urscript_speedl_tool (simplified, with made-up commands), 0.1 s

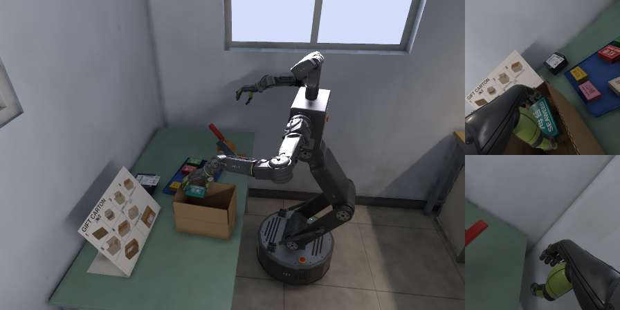R 52 880 1904, -35 93 12, -87 -37 31, 50, tips 15 14 125, 21 80 126, 4 79 125, -12 80 122, -27 81 110. L -187 1000 1177, -10 99 3, 97 11 -23, 85, tips 15 3 125, 21 -98 126, 4 -97 125, -13 -97 121, -28 -94 107. Base. Camera 1177, -1 57 82, 100 1 0

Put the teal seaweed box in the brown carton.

right: speedl(in_tool([0.000, 0.000, 0.000, 0.00, 0.00, 0.00]), a=5)
right: rq_move(122)
right: set_thumb([0.000, 0.000, 0.000])
right: set_index([0.000, 0.000, 0.000])
right: set_middle([0.000, 0.000, 0.000])
right: set_ring([0.000, 0.000, 0.000])
right: set_little([0.000, 0.000, 0.000])
left: speedl(in_tool([-0.004, 0.019, 0.223, -0.15, -0.01, 0.00]), a=5)
left: rq_move(69)
left: set_thumb([0.000, 0.000, 0.000])
left: set_index([0.000, 0.000, 0.000])
left: set_middle([0.000, 0.000, 0.000])
left: set_ring([0.000, 0.000, 0.000])
left: set_little([0.000, 0.000, 0.000])
set_base([0.000, 0.000, 0.00])
